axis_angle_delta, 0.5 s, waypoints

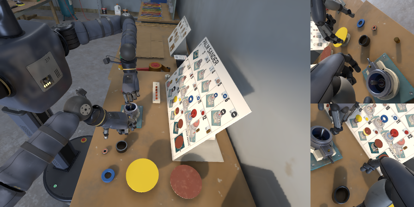R 440 -96 130, 0 0 -100, 77 64 0, 90, tips 15 -6 124, 24 96 126, 6 100 125, -10 40 66, -21 39 60. L 421 105 124, 10 15 -98, -20 97 13, 38, tips 15 -10 114, 15 -83 115, 6 -43 74, -10 -41 66, -21 -39 60. Base. Camera 624 -430 656, -10 70 -70, 98 20 6

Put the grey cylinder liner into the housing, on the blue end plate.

right position: -0.1 0.0 -6.9; gripper: 6.4; thumb: 0.0 1.5 0.0; index: 0.0 -1.0 0.0; middle: 0.0 -1.2 0.0; ring: 0.0 0.0 0.0; little: 0.1 0.0 0.0
left position: 5.0 8.8 5.8; rotation: -0.20 -0.06 0.98 21.8; thumb: 0.0 0.0 0.0; index: 0.0 0.0 0.0; middle: 0.0 0.0 0.0; little: 0.0 0.0 0.0
base: 0.0 0.0 0.0
